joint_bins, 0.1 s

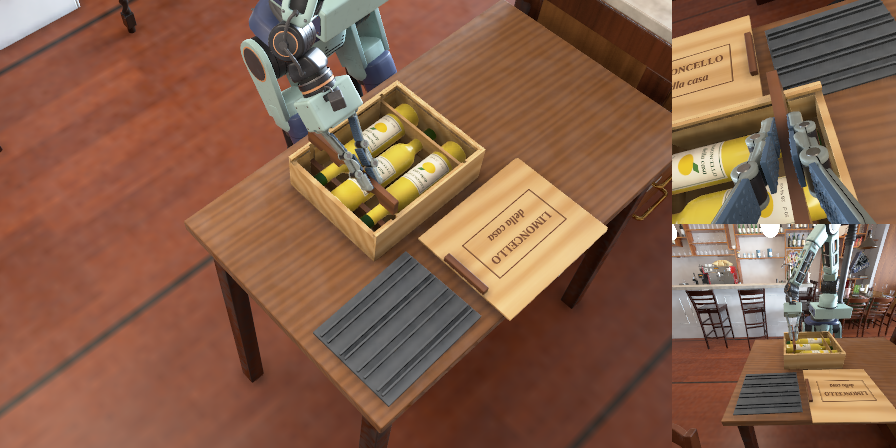R joints 30 28 -29 132 -79 -48 -143, 420 -294 148, 70 -1 -71, -2 -100 -1, 10. Torso joints 368. Base. Camera 972 -900 1287, -39 37 -85, 68 73 1

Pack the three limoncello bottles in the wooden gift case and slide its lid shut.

128 128 128 128 128 128 128 0 128 128 128 128
